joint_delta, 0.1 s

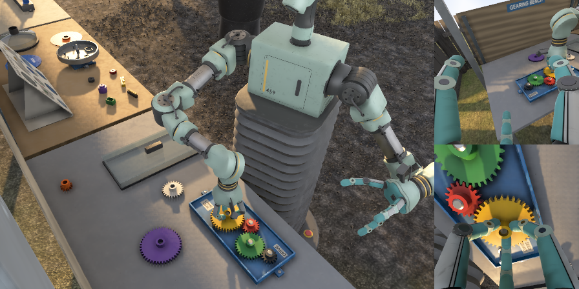R joints 79 11 -95 92 -131 100 -54, 463 15 46, -2 1 -100, 26 -96 -1, 20, tips 0 -20 145, 11 7 144, -18 10 145. L joints -5 40 47 125 -107 89 -127, 407 380 275, 76 -61 -21, -54 -78 30, 142, tips 0 82 147, 71 -41 147, -71 -41 147. Torso joints 406. Base. Camera 1110 375 1042, -62 -39 -68, -55 84 2

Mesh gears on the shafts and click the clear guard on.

R494498496494498494495485t500514493i483493490m522486486 B500500500
